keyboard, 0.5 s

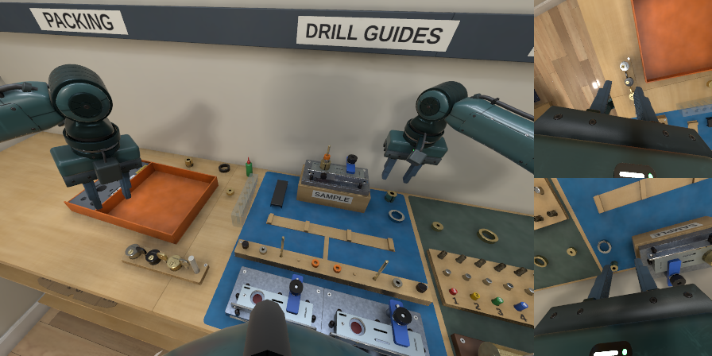R 334 374 434, 3 99 12, -96 0 29, 40. L -306 316 303, -25 97 0, 69 18 70, 40. Base. Head 0 41. Camera 545, 0 66 75, 100 0 0

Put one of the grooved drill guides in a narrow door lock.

R> d64 f77 w58 i3 q2 l1
